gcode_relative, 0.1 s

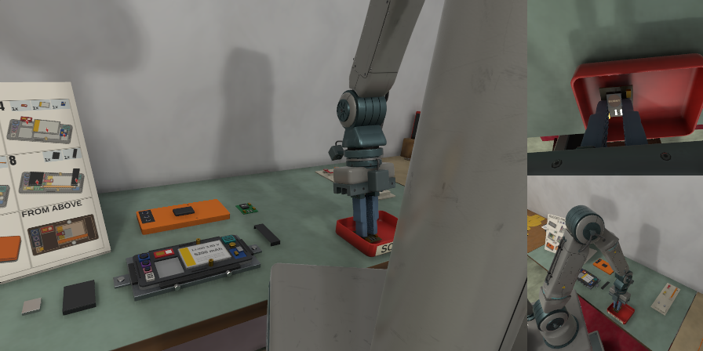R 361 37 27, -23 -13 -96, 49 -87 0, 15. Base. Camera -196 232 325, 94 1 -34, 3 -100 5

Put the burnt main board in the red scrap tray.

G91 G1 X-0.2 Y0.8 Z-1.7 A0.0 B0.0 C0.0 S9.5
